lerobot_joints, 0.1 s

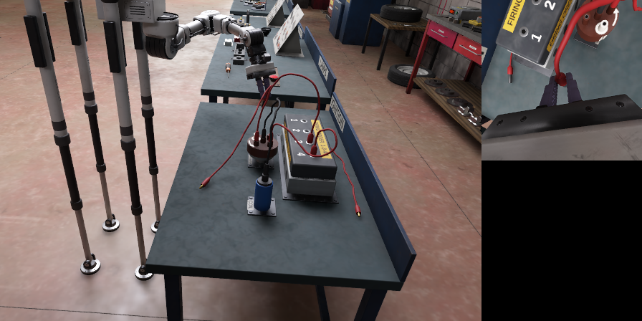R joints -70 94 85 132 -92 -63 -10, 657 -62 968, 28 -37 -88, -80 -60 0, 18. Torso joints 644. Base. Camera 567 -1422 1502, 1 85 -53, 100 3 6
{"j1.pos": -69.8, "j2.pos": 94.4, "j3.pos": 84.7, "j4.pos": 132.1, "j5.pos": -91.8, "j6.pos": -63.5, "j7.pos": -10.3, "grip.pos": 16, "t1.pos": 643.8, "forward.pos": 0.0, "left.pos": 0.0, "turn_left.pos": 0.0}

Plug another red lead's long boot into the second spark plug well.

{"j1.pos": -65.3, "j2.pos": 92.0, "j3.pos": 83.4, "j4.pos": 130.3, "j5.pos": -83.9, "j6.pos": -58.2, "j7.pos": -18.9, "grip.pos": 0, "t1.pos": 643.7, "forward.pos": -0.1, "left.pos": -0.2, "turn_left.pos": 0.0}
